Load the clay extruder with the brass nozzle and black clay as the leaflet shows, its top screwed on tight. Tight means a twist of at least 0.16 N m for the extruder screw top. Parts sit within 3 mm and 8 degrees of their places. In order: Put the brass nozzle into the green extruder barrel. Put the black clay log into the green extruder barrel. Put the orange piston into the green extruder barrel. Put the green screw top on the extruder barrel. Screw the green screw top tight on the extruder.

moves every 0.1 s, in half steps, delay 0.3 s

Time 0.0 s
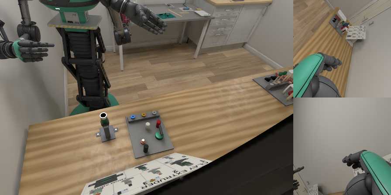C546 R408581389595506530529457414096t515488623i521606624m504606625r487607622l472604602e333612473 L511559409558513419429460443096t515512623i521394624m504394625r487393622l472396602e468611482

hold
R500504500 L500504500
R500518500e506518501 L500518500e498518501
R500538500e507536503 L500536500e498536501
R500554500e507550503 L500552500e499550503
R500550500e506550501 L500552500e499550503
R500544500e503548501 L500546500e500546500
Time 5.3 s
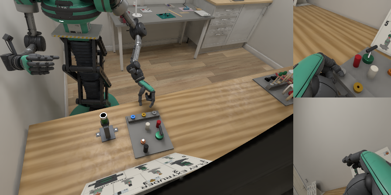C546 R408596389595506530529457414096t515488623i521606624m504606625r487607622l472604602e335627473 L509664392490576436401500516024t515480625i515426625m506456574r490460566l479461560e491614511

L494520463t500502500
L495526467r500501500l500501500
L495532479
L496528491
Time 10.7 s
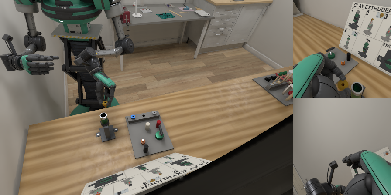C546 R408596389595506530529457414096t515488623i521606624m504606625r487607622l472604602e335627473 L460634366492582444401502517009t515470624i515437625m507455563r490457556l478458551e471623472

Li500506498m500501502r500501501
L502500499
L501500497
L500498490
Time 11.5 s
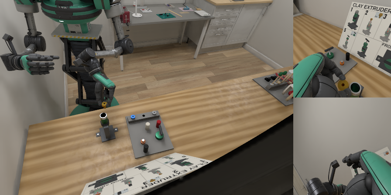C546 R408596389595506530529457414096t515488623i521606624m504606625r487607622l472604602e335627473 L460634365492582444401502517009t516470624i515437625m507456565r490458557l478459552e471623471

L497516478
L499522484
L499524491e502498496
L499522498
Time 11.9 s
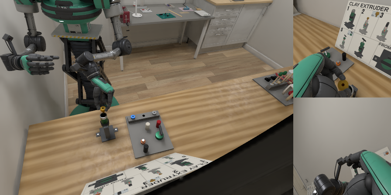C546 R408596389595506530529457414096t515488623i521606624m504606625r487607622l472604602e335627473 L460637358492583445401501517009t516470624i515437625m507456565r490458557l478459552e468621466

L500514500
L500508500
L500504500
L501504502
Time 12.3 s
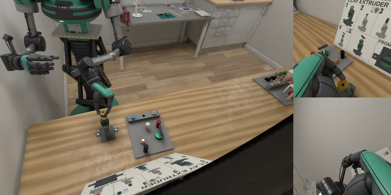C546 R408596389595506530529457414096t515488623i521606624m504606625r487607622l472604602e335627473 L460641357492583445401501517009t516470624i515437625m507456565r490458557l478459552e468621465

L501504502
L500504500
L500504500
L500502500t499494499r500500501l501500501
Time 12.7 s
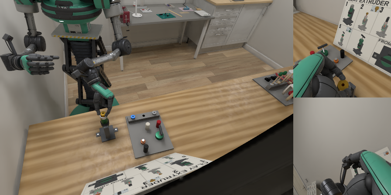C546 R408596389595506530529457414096t515488623i521606624m504606625r487607622l472604602e335627473 L460642357492583445401501517009t516470624i515437625m507456565r490458557l478459552e468621466

L500502500
L500504500
L500504500
L500504500t499492498i501508498r500499499l500500499
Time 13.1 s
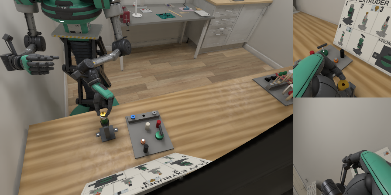C546 R408596389595506530529457414096t515488623i521606624m504606625r487607622l472604602e335627473 L460643357492583445401501517009t516471624i515437625m507456565r490458558l478459553e468621466

Lt499490497i502509497m500499499r500499498
L499502503t499489497i502511497
Lt499488496i502512496l500499499
Lt499487496i502513496m500500499
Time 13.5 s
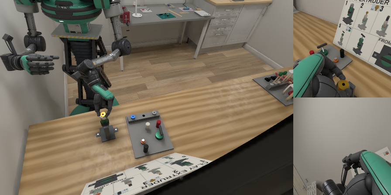C546 R408596389595506530529457414096t515488623i521606624m504606625r487607622l472604602e335627473 L460643357492583445401501517009t516470624i515437625m507456564r490457558l478459552e468621466

Lr500500499
hold
L501500502
L501498502
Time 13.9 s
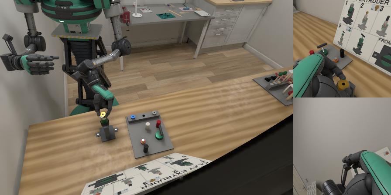C546 R408596389595506530529457414096t515488623i521606624m504606625r487607622l472604602e335627473 L460643357492583445401501517009t516470624i516437625m507455563r490457557l478458551e468621466

L501494502
L501488502
L501484502t499489497i501511497
L500486500t500494498i500507498
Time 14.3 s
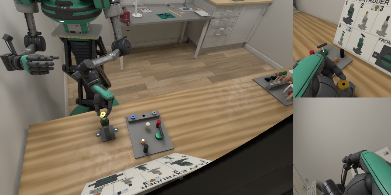C546 R408596389595506530529457414096t515488623i521606624m504606625r487607622l472604602e335627473 L460643357492583445401501517009t516470624i516437625m507455563r490457556l478458551e468621466

L500494500494500499500t501495499i500505499m500500501
L499500503486500500500t501495499r500500501l501501501
L499506506477500501500m499500502
L499508506474500501500
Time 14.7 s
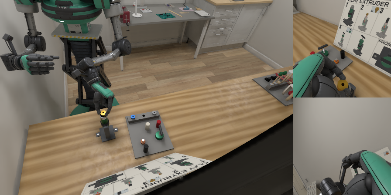C546 R408596389595506530529457414096t515488623i521606624m504606625r487607622l472604602e335627473 L460641357492583445401501517009t514470624i516437625m507455563r490457556l478458551e468621466

L501506504478500500500
L499504503
L500504500
L500506500
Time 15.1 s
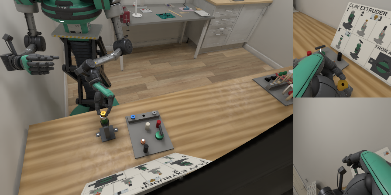C546 R408596389595506530529457414096t515488623i521606624m504606625r487607622l472604602e335627473 L460642357492573433401504516009t514470624i515436625m506455565r490457557l478459552e469623471

L500506500
hold
L499502498
L499502498
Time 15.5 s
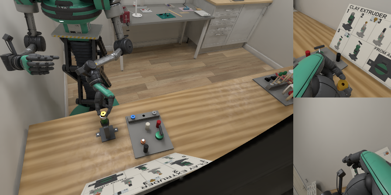C546 R408596389595506530529457414096t515488623i521606624m504606625r487607622l472604602e335627473 L460643357492571431401504516009t515470624i516436625m506455565r490457557l478459552e470624473

R500500500 L499504498
L500504500
hold
L501502502t501493498i501508498
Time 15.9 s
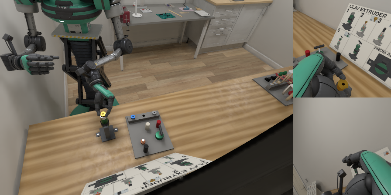C546 R408596389595506530529457414096t515488623i521606624m504606625r487607622l472604602e335627473 L459643357492571431401504516009t515470624i516436625m506455565r490457557l478459552e470624473

Lt501492498i501509498m500500499
Lt501490498i501510497r500500499l500499499
Lt500489497i501512496
Lt500488497i502513496m500500499
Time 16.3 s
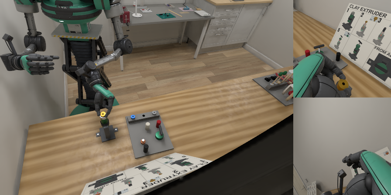C546 R408597389595506530529457414096t515488623i521606624m504606625r487607622l472604602e335627473 L459643357491571431401504516009t516470624i516437625m506455564r490457557l478459552e470624473

Lt500487496i502513496
hold
L501498502
L501494502
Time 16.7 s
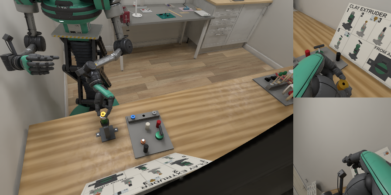C546 R408597389595506530529457414096t515488623i521606624m504606625r487607622l472604602e335627473 L460643357491571431401504516008t516470624i516437625m506455563r490457556l478458551e470624473

L500488500
L500484500t499489497i501511497
L500486500t500494498i501507498
L500492500497500499500t500496499i500506499
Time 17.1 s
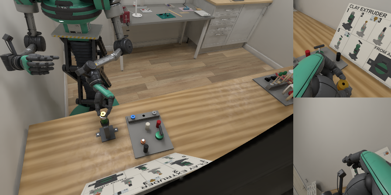C546 R408597389595506530529457414096t515488623i521606624m504606625r487607622l472604602e335627473 L460643357492572431401504516008t516470624i516437625m506455563r490457556l478458551e470624473

L498498501493500500500m500500501r500500501l501501501e509500506
L499504503485500503500m500500502
L501508504475500502500t501494499i501506498
L501506504473500504500
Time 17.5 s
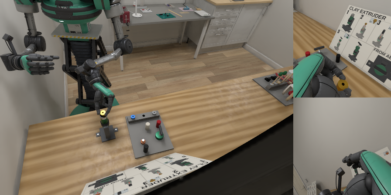C546 R408596389595506530529457414096t515488623i521606624m504606625r487607622l472604602e335627473 L460641357492571430401504516009t515470624i515437625m506455563r490457556l478458551e470624473

L501506504479500502500
L501504502488500501500
L500504500496500501500
L500504500
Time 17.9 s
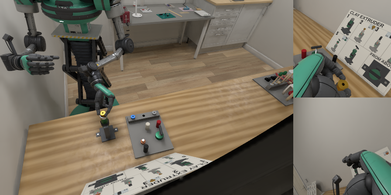C546 R408596389595506530529457414096t515488623i521606624m504606625r487607622l472604602e335627473 L459642357490559420401505516009t515471624i515437625m506456565r490457557l479459552e471624477

L500504500
L500504500
L499502498
hold
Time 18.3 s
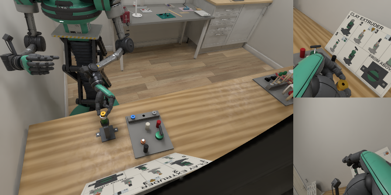C546 R408597389595506530529457414096t515488623i521606624m504606625r487607622l472604602e335627473 L460643357490556418401505515009t515470624i515437625m506455565r490457557l479459552e471625479

hold
L500502500
L500504500
hold
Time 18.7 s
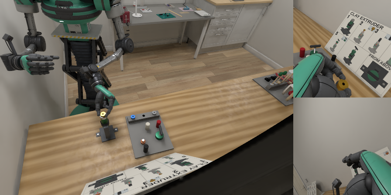C546 R408597389595506530529457414096t515488623i521606624m504606625r487607622l472604602e335627473 L460643357490556418401505515009t516470624i515437625m506455565r490457557l479459552e471625479

L499502503
hold
hold
L500500500500498500500t499495499i500505499
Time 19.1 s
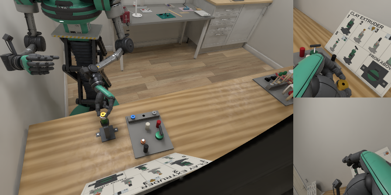C546 R408596389595506530529457414096t515488623i521606624m504606625r487607622l472604602e335627473 L459644357490556418401505515009t516470624i515437625m506455565r490457557l479459552e471625479

L500500500500496500500t500498500i500502500
L500500500500496500500t500501500i500499500
L500500500500496500500i500499500
L500498500500496500500t500502500i500498500
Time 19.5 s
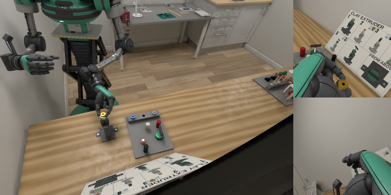C546 R408597389595506530529457414096t515488623i521606624m504606625r487607622l472604602e335627473 L459644357491556418401505514009t516470624i515436625m506455565r490457557l479459552e471625479

L500496500t500503500i500497500
L500496500t499507500i500494500m500500501r500501501l500500501
Lt499507500i500493500m500500502r500502504l500501502
Lm500503505r500501504l500502505
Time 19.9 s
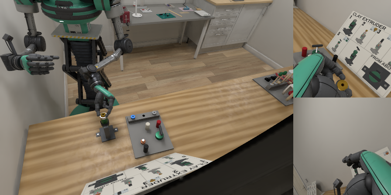C546 R408597389595506530529457414096t515488623i521606624m504606625r487607622l472604602e335627473 L460644357493556417401505512012t517472625i515434626m506455565r490457557l479459552e469625478

Lm500501507
L500498500m500500506r500500502l500500503
L497494499m500499504r500500502l500500502
L494490499r500500502
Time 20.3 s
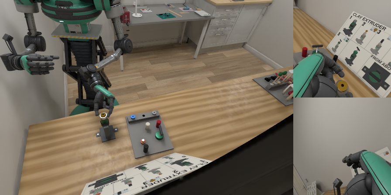C546 R408596389595506530529457414096t515488623i521606624m504606625r487607622l472604602e335627473 L460643357493556417401505512022t516479625i515427626m506457569r490459561l478461556e469625478

L486488500r500500502l501500502
L478490500r500500502
L476494500
L478498500r500501501e493500493
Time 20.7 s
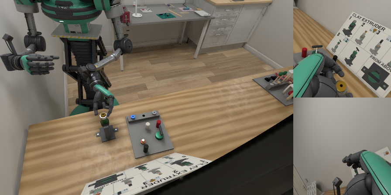C546 R408597389595506530529457414096t515488623i521606624m504606625r487607622l472604602e335627473 L459642357493556417401505512023t516479625i515426626m506457574r490459564l478461558e469625478

L486504500r500501501
L494506499
L498508501
L500506500
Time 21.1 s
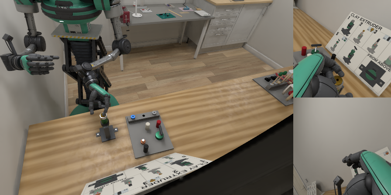C546 R408596389595506530529457414096t515488623i521606624m504606625r487607622l472604602e335627473 L454641357493556417401505512023t516479625i515426626m506457574r490459565l479461559e467626476

L500506500
L500504500
hold
hold
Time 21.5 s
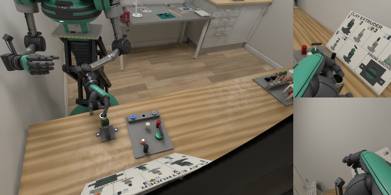C546 R408597389595506530529457414096t515488623i521606624m504606625r487607622l472604602e335627473 L454643357493556417401505511023t516479625i515426626m506457574r490460566l479461559e466626476

L500494500
L503490501
L510486500
L520486501
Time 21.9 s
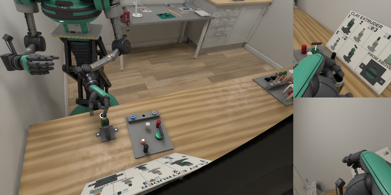C546 R408597389595506530529457414096t515488623i521606624m504606625r487607622l472604602e335627473 L454643357493556417401505512023t516479625i515426626m506457574r490460566l479461559e466626476

L527488501
L527490501
L517496500
hold
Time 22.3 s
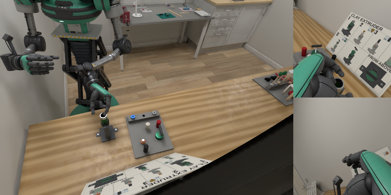C546 R408597389595506530529457414096t515488623i521606624m504606625r487607622l472604602e335627473 L457640357493556417401505511023t516479625i515426626m506457574r490460566l479461559e467625477

hold
hold
L502494499t500501500i500499500
L509490499
L533488495e522492497
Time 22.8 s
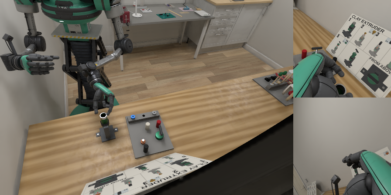C546 R408597389595506530529457414096t515488623i521606624m504606625r487607622l472604602e335627473 L459640357493556417401505512023t516479625i515426626m506457574r490460566l479461559e469625478

L557494488503502501500
L584506482506502501500
L597520480506502501500
L605528480506504501500e548478499
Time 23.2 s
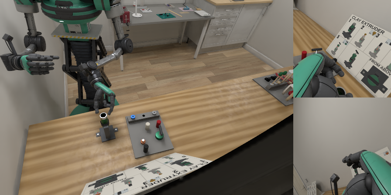C546 R408596389595506530529457414096t515488623i521606624m504606625r487607622l472604602e335627473 L462638357493556417401505512024t516480625i515426626m506457574r490460566l479461559e471625477

L605534480507504503500e548476496
L605540480507504503500e542476491
L600546480507502503500e533478488
L596550481506502501500e525478480
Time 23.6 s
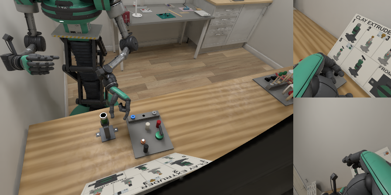C546 R408597389595506530529457414096t515488623i521606624m504606625r487607622l472604602e335627473 L481642352491559420401504514024t516480625i515426626m506457574r490460566l479461559e480621477

L587554482506504501500
L571558488506504501500
L550554492
L525538495
